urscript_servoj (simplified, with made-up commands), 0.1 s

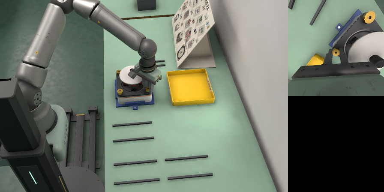R joints 26 52 -68 110 56 61 105, 171 -467 881, 0 0 -100, 70 72 0, 22. Torso joints 483. Base. Camera -815 -398 1912, 67 -3 -74, -8 -100 -3
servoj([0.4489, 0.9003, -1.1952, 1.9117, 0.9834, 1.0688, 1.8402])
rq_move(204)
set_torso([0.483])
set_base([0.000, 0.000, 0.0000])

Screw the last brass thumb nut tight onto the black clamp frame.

servoj([0.4475, 0.8967, -1.1975, 1.9109, 0.9787, 1.0709, 1.8399])
rq_move(254)
